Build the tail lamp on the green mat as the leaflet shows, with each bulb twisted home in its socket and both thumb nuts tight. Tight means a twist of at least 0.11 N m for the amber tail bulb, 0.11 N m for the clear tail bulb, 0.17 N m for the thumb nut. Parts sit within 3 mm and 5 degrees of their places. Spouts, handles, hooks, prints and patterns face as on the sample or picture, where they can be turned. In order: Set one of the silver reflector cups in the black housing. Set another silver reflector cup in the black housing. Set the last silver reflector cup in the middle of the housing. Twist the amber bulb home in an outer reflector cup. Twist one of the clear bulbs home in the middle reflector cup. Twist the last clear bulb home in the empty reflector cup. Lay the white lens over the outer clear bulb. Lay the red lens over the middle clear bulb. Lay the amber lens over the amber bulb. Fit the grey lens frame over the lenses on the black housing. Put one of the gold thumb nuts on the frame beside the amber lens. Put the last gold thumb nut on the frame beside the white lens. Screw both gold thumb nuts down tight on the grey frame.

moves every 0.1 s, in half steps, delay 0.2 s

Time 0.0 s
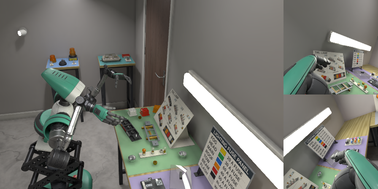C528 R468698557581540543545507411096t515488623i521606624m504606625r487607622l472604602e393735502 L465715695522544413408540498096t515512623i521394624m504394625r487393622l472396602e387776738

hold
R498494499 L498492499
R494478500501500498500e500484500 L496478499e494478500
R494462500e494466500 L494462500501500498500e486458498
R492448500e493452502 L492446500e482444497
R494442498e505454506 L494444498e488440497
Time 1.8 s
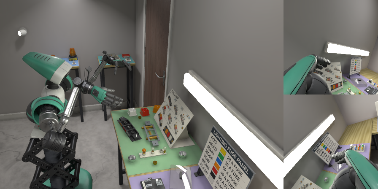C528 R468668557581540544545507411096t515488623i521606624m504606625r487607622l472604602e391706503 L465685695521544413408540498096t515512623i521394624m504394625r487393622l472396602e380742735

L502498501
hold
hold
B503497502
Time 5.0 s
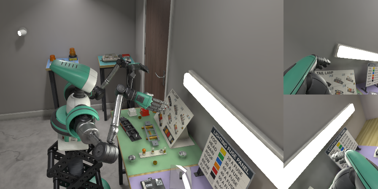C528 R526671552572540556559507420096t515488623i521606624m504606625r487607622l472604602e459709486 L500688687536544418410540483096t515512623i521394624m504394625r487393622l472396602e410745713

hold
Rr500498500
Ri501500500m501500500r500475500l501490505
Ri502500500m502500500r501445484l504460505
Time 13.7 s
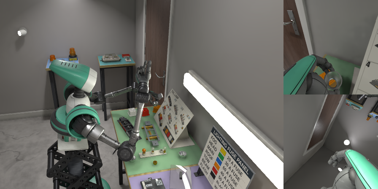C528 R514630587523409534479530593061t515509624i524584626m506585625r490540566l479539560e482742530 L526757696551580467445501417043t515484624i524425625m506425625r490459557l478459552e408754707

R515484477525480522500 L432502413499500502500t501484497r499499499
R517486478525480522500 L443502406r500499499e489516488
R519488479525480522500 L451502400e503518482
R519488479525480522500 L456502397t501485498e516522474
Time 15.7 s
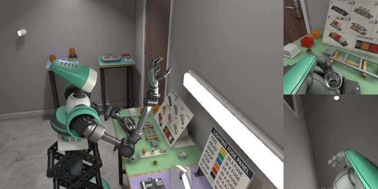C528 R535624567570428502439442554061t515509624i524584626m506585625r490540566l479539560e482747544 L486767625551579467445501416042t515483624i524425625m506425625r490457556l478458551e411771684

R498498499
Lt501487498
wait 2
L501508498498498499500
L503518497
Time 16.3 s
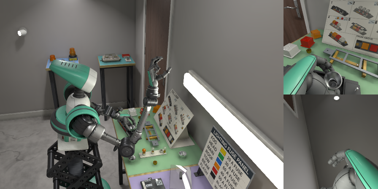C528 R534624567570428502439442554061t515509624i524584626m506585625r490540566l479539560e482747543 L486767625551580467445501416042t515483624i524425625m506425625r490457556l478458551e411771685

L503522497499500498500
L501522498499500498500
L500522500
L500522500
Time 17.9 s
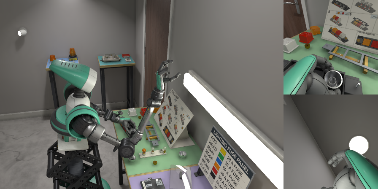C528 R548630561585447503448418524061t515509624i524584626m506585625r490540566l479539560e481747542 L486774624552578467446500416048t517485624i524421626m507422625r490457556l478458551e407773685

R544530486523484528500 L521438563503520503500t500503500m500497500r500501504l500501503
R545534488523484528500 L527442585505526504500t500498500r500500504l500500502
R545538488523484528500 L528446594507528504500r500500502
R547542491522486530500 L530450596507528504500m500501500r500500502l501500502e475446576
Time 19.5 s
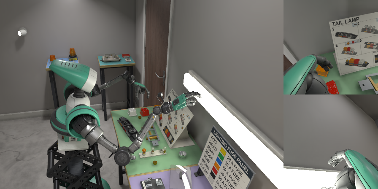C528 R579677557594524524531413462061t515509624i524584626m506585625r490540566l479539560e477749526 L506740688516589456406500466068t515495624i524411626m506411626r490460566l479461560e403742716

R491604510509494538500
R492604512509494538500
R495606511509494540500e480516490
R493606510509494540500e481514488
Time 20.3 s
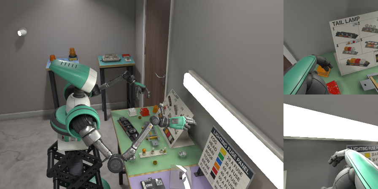C528 R574724561566565537574450456061t515509624i524584626m506585625r490540566l479539560e467758521 L506740688517589457406501466068t515495624i524411626m506411626r490460566l479461560e403742716

R498610506509494538500
R501610502509494538500
R504608499509494538500
R504602499508494536500e502500501
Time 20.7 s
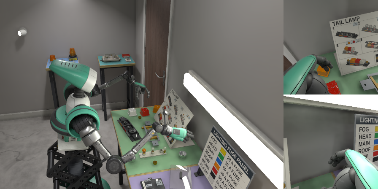C528 R572748563544578544587476456061t515509624i524584626m506585625r490540566l479539560e464761522 L506740688517589457406501466068t515495624i524411626m506411626r490460566l479461560e403742716

R502588499507496527500
R501552496504498516500
R501516498
R500498500
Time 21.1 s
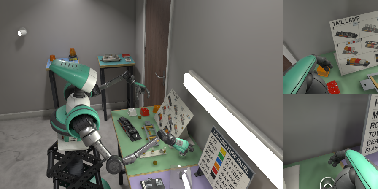C528 R572768563524583550591499459061t515509624i524584626m506585625r490540566l479539560e464762523 L506740688516589457406501466068t515495624i524411626m506411626r490460566l479461560e403742716

hold
R499500502
R494512505498500501500
R491526508
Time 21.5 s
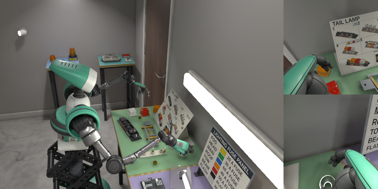C528 R572769563523583551591500459061t515509624i524584626m506585625r490540566l479539560e464762523 L506740688517589457406501466068t515495624i524411626m506411626r490460566l479461560e403742716

R492534506498500501500
R497534503
R498536499
R500534500
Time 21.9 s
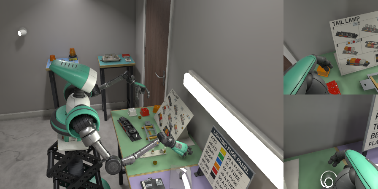C528 R570774564522584549591500459061t515509624i524584626m506585625r490540566l479539560e462764523 L506740688516589457406501466068t515495624i524411626m506411626r490460566l479461560e403742716

R500520500
hold
R498500499
hold
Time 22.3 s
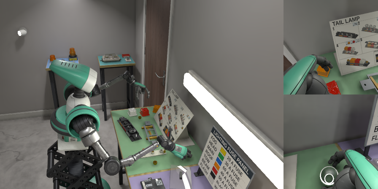C528 R570780564522584549591500459061t515509624i524584626m506585625r490540566l479539560e460765524 L506740688517589457406501466068t515495624i524411626m506411626r490460566l479461560e403742716

Rt500504500i500498499m500497500
Rt500507500i500492499m500492500
R499500498502502501500i500495500m500490500
Rt500505500i500495500m500495500
Rt500504500i500496500m500496500
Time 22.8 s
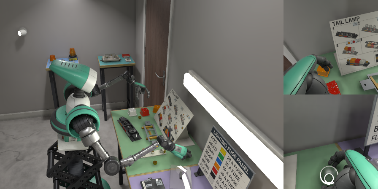C528 R570780564522584549591500459049t515515624i524579625m506578625r490540566l479539560e460766524 L506740688516589457406501466068t515495624i524411626m506411626r490460566l479461560e403742716

Rt500502500i500499500m500499500
Rt501509499i500497500m500495499r500500498l500501498
Rt501516497i499494499m500493498r500500497l500500497
R500494500t501517497i499492499m500491498r500500497l501500497
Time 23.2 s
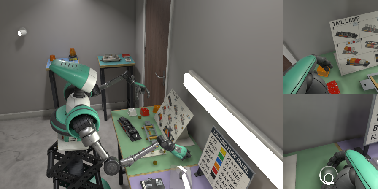C528 R570780564522584550591500458045t515516624i524577625m506576625r490540566l479539559e460766524 L506740688517589457406501466068t515495624i524411626m506411626r490460566l479461560e403742716

R500470500500498500500t501518497i499490499m500489498r500500497l501500497
R497446503r500500497
R479430521500496500500t500518497r500500497l500500498
R457430539500494500500i499492499r500500497l500500498
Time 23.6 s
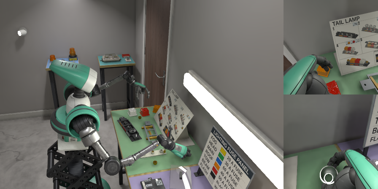C528 R570776564522584550591500459043t516518624i524575625m506575625r490540562l479539556e461765523 L506740688516589457406501466068t515495624i524411626m506411626r490460566l479461560e403742716

R435450558500492500500t500517497i499493499m500491498l500501498
R421476570500492500500t500515498i499494499m500492498r500501497l500501498
R415494577499492502500t500513498i500495499m500493498l500501498
R415500577499492502500t500512498e474520509
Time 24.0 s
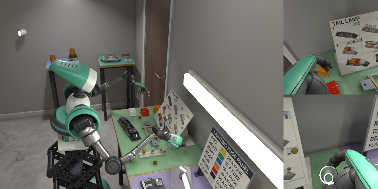C528 R560764573520584551593500462043t515517624i524575625m506575626r490540559l479540553e462765524 L506740688516589457406501466068t515495624i524411626m506411626r490460566l479461560e403742716

R415500577500492500500r500501499l500501499
R415500577502492501500i499496499
R415502577501492502500t501513498i499495499r500501499l500501499
R416500577499492502500t501515498r499501499
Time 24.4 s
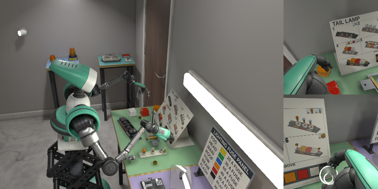C528 R542764590518584551594500467043t515517624i524575625m506575625r490541557l478541551e456769526 L506740688516589457406501466068t515495624i524411626m506411626r490460566l479461560e403742716

R417500575500492500500t501516497i499494499m500492497r499501499
R415500575502492501500t501517497i499493499m500491497r500502499
R415500575502492501500e489512530
R415500575500492500500t501518497r500501500
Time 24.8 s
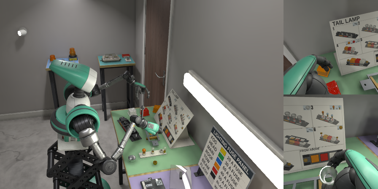C528 R525764606515584552596500472043t515517624i524575625m506575625r490542556l478542551e452773532 L506740688516589457406501466068t515495624i524411626m506411626r490460566l479461560e403742716

R417500575500492500500
R417500575499492502500
R415500575501492502500e495504544
R415498577502492501500e518492532
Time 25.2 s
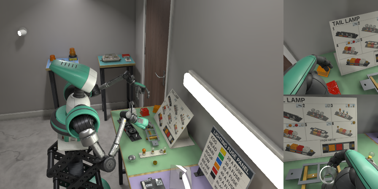C528 R505764624512584553597500478043t515517624i524575625m506575625r490543556l478542551e449777542 L506740688516589457406501466068t515495624i524411626m506411626r490460566l479461560e403742716

R415500577500490500500e537482530
R417502575499492502500e527486543
R418504574499492502500t500517497e502496557
R420508572501492502500e485502558
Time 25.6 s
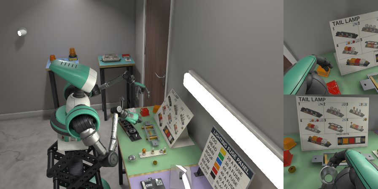C528 R487764640509584554599500483043t515517624i524575625m506575625r490543556l478542551e453774550 L506740688516589457406501466068t515495624i524411626m506411626r490460566l479461560e403742716

R435526558502492501500e481506536
R454540541500494500500e480508511
R478530518
R492510506
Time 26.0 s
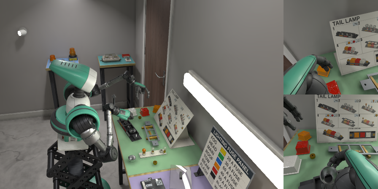C528 R473769653507583555599500488043t515517624i524575625m506575625r490543556l478542551e450775558 L506740689516589457406501466068t515495624i524411626m506411626r490460566l479461560e403742716

hold
hold
hold
R501500498
R501504498
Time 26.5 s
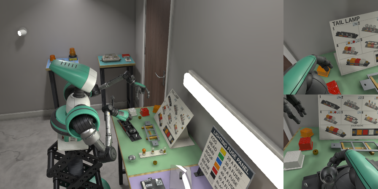C528 R472770654506583555599500488043t515517624i524575625m506575625r490543556l478542551e449776558 L506740688517589457406501466068t515495624i524411626m506411626r490460566l479461560e403742716

R500514500498498499500
R500522500
R498524499499500498500
R498522499499500498500
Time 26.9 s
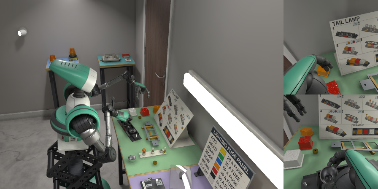C528 R472772653506584554599500489043t515517624i524575625m506575625r490543556l478542551e449776557 L506740688517589457406501466068t515495624i524411626m506411626r490460566l479461560e403742716

R498522499
R500518500
hold
hold
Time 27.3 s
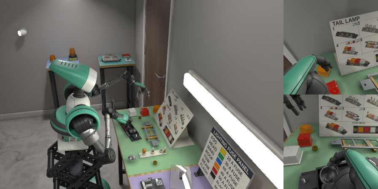C528 R472777653507584554599499489043t515517624i524575625m506575625r490543556l478542551e447777555 L506740688517589457406501466068t515495624i524411626m506411626r490460566l479461560e403742716

hold
R500500500t500508499i500497500m500496499
R500502500t501500500i500500501m500499500
Rt500499500i500501500m500501500
R498500501t500498500i500501500m500501500
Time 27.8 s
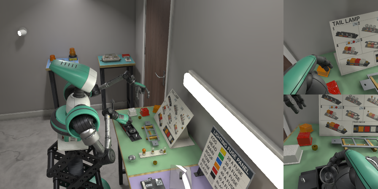C528 R472778653507584554599499489044t515517624i524575625m506576625r490543556l478542551e447777554 L506740688517589457406501466068t515495624i524411626m506411626r490460566l479461560e403742716

R496500501t499498500i500502499m500502500
R496498501t499497500i500502500m500503500
R496482499t499493500i500505500m500506500r500498503l500499503
R498466499t498493500m500507500r500499503e512494516
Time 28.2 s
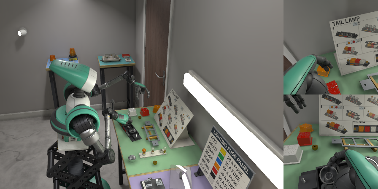C528 R471778654507584554599499489047t516516624i524578625m507577625r490543556l478542551e447777555 L506740688516589457406501466068t515495624i524411626m506411626r490460566l479461560e403742716

R500470500t499496500m500504500r500498506l501498506
Rt499500500m500501500r500499504l501499503
Rt500501500m500499500
Rr500500502l500500502
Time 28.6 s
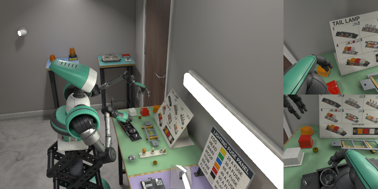C528 R471773653507584553599499489058t515510624i524582625m507584625r490542560l478540554e449776557 L506740688516589457406501466068t515495624i524411626m506411626r490460566l479461560e403742716

R500498500r500500502 L500498500
R500490500r500500502e501492498 L500490500e501494498
R500478500r500500502l500500502e499476498 L498476499e502482494
R498462499501500498500e495460494 L498460499e498468491
R498452499l501500501e495450496 L499452498e498458491
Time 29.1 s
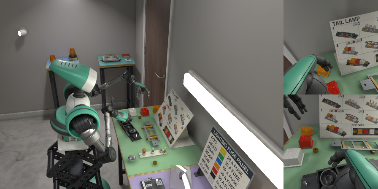C528 R471772654507584553599499489057t515511624i524582625m507583625r490541564l478540558e449776557 L506740688516589457406501466068t515495624i524411626m506411626r490460566l479461560e403742716

R498446499r500499501e496448499 L499446498e503454490
R500448500e496450501 L498448499500500500500e500456492
R500454500e495452496 L500454500e498458491
R500458500e495452494 L502460501e498458491
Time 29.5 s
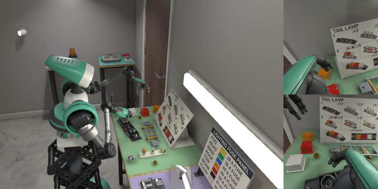C528 R471762654508584554599498489057t515511624i524582625m507583625r490541565l479540559e448766557 L506729688517589457406502467068t515495624i524411626m506411626r490460566l479461560e404733715

R500460500e495452494 L500460500e498458493
R501460498e495454494 L500460500e496458493
R501460498e495454494 L500460500e498458493
R500458500e497454497 L500458500e498458493
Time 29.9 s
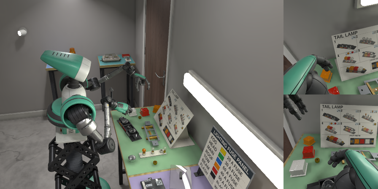C528 R471752654508584554599498489057t515511624i524582625m507583625r490540566l479540559e447753556 L506719688517589457406502466068t515495624i524411626m506411626r490460566l479461560e404722712

R500458500e497454497 L500460500e500460494
R500460500e497454497 L500462500e500460494
R500462500e495454496 L500462500e500460492
R500464500e495454494 L500466500e498462491
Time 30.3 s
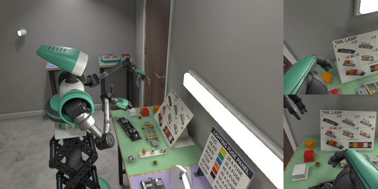C528 R471744654508584554599498489057t515511624i524582625m507583625r490540566l479540559e446746556 L506711688517589457406502466068t515495624i524411626m506411626r490460566l479461560e403715711

R500474500499500502500e495456490 L502474501e496466493
R498488499e496474493 Le498480493
hold
L500502500499500502500
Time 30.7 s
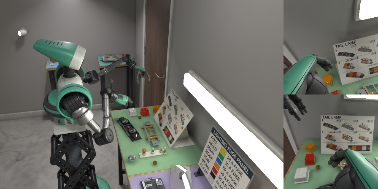C528 R471736654507584553599499489057t515511624i524582625m507583625r490540566l479540559e445735554 L506704688517589457406502466068t515495624i524411626m506411626r490460566l479461560e403706709

L500496500
hold
R500496500i500501500
R510504482500504500500t500498500i500503500m500502500
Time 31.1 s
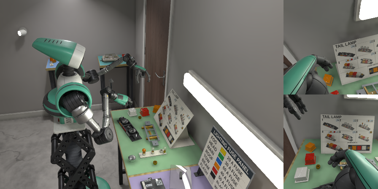C528 R471737654507584553599499489057t515511624i524582625m507583625r490540566l479540559e445735554 L506704689516589457406501466068t515495624i524411626m506411626r490460566l479461560e403707709

R526518454500512500500i500502500
R543530427500518500500
R551536413500522500500e493506425
R553538407499524502500e494502423
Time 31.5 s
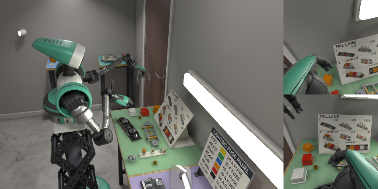C528 R474738649509584553599499485060t515509624i524584625m507584625r490540566l479540559e445736551 L506704689516589457406501466068t515495624i524411626m506411626r490460566l479461560e403707709

R553538407499524502500e489498424
R552538409500524500500e486494427
R550538409498524499500e485490431
R543536404498524499500e481488432
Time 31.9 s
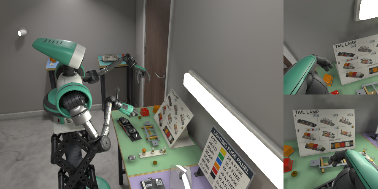C528 R486747628518584551594500467061t515509624i524584625m507585625r490540566l479540559e442736530 L506704688516589457406501466068t515495624i524411626m506411626r490460566l479461560e403707709

R536534400498524501500e477486429
R524532397499524502500e474482427
R511530395500524500500e468476424
R497528393498524499500e465470423
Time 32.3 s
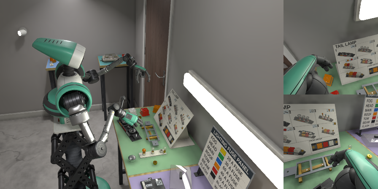C528 R494754610525585546588499453061t515509624i524584625m507585625r490540566l479540559e439734519 L506704688516589457406501466068t515495624i524411626m506411626r490460566l479461560e403707709

R486524392498526499500e462462424
R480522392498526501500e462456424
R476520393499524502500e464446425
R476522393499524502500e469438428
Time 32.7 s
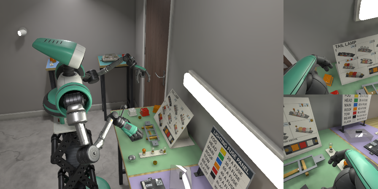C528 R494760587533585541579499438061t515509624i524584625m507585625r490540566l479540559e431728502 L506704688516589457406501466068t515495624i524411626m506411626r490460566l479461560e403707709

R476524393498524501500e474430432
R480532406498522501500e482440449
R484542428498520499500
R490536457500514500500
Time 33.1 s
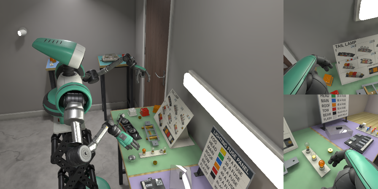C528 R489765563539585534567499426061t515509624i524584625m507585625r490540566l479540559e424715487 L506704688516589457406501467068t515495624i524411626m506411626r490460566l479461560e403707709

R495518482
hold
hold
hold
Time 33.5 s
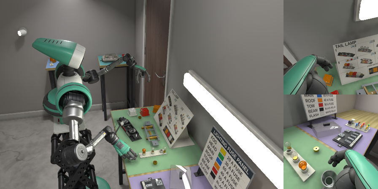C528 R487771553542585530559499420061t515509624i524584625m507585625r490540566l479540559e422709483 L506704688516589457406501466068t515495624i524411626m506411626r490460566l479461560e403707709

hold
R501512496
R500526494498500501500
R499534496
R500532500
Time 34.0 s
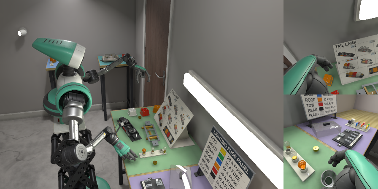C528 R487773552542586530559499420061t515509624i524584625m507585625r490540566l479540559e422710483 L506704688516589457406501466068t515495624i524411626m506411626r490460566l479461560e403707709

R500520500
hold
hold
hold
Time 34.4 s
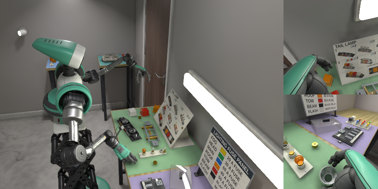C528 R487778552542586529559498420061t515509624i524584625m507585625r490540566l479540559e420712484 L506704688516589457406501466068t515495624i524411626m506411626r490460566l479461560e403707709

Rt500506500i500494500m500494500
Rt500511500i500490500m500489500
Rt501506500i500498500m500498500
Rt501500500i500499500m500499500
Rt501500500i500498500m500499500
Rt500508499i499494499m500494499r500500499l500500499
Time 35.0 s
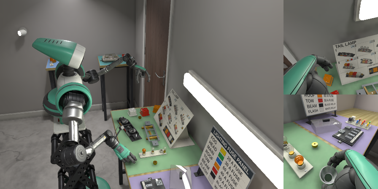C528 R487778552542586529559498420048t515516624i524579625m507579625r490540566l479540559e420712484 L506704688516589457406501466068t515495624i524411626m506411626r490460566l479461560e403707709

Rt501516498i499491499m499491498r500500497l500500497
Rt501518497i499491499m499491498
R500486500500498500500i499491499r500500497l501500497
R502460501500496500500t501519496i499490498m500490498r500500497
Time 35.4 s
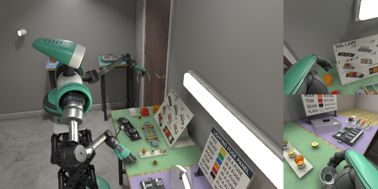C528 R487778552542586529559498420044t515517624i524576625m506576625r490540565l479540558e420712484 L506704688516589457406501466068t515495624i524411626m506411626r490460566l479461560e403707709

R500444521500488500500r500500497l501501498
R496444555500480500500r500500497l500500498e517502505
R492458583500474500500e513536527
R491476602500472500500t501518497r500501497l500500498e508560544
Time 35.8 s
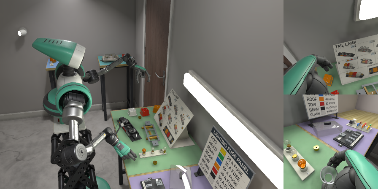C528 R487772554540586531563499422042t515518624i524575625m506575625r490540561l479540555e422709483 L506704688516589457406501466068t515495624i524411626m506411626r490460566l479461560e403707709

R489490607500470500500e508568557
R490494610500470500500e511562562
R488498609502470501500t501517497i499492499m500492498r499501499l500501499e514556565
R490496610502472501500t501516497e518550566
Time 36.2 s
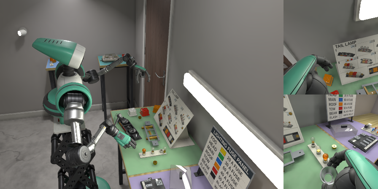C528 R485766574533586538577499436043t515518624i524575625m506575625r490541558l479540552e424720491 L506704688516589457406501466068t515495624i524411626m506411626r490460566l479461560e403707709

R491498608500472500500t501515497i499493499m500493498r500501499l500501499e521546569
R491496608500470500500t501514497r500501499e523538569
R489496607502470501500t500513498r500502499e525532570
R489496607502472501500t500515498e526526573
